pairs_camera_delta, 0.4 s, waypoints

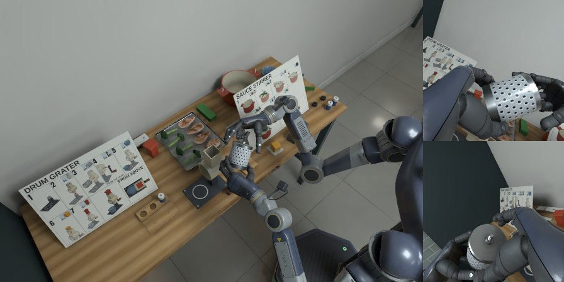R 110 15 1027, -29 92 -27, -95 -30 0, 96, tips 15 -10 124, 24 106 124, 7 105 125, -10 40 62, -21 40 57. L 90 78 1025, -6 -59 80, 94 24 25, 64, tips 15 -8 124, 24 -88 125, 6 -87 125, -10 -43 56, -22 -42 51. Base. Camera 1173, -1 -59 -81

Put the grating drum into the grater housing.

R: position x=+17 y=-44 z=+10 rotation rx=+2.4 ry=+1.6 rz=+1.1 thumb thumb_x=+0 thumb_y=-2 thumb_z=+0 index index_x=+0 index_y=+0 index_z=+0 middle middle_x=+0 middle_y=+2 middle_z=+0 ring ring_x=+0 ring_y=+0 ring_z=+2 little little_x=+0 little_y=+0 little_z=+2 | L: position x=+0 y=-1 z=+0 grip=-15 thumb thumb_x=+4 thumb_y=-34 thumb_z=-6 index index_x=-1 index_y=+19 index_z=-1 middle middle_x=-1 middle_y=+16 middle_z=-3 ring ring_x=+0 ring_y=+0 ring_z=+0 little little_x=+0 little_y=+0 little_z=+0 | base forward=+0 left=+0 turn_left=+0.0
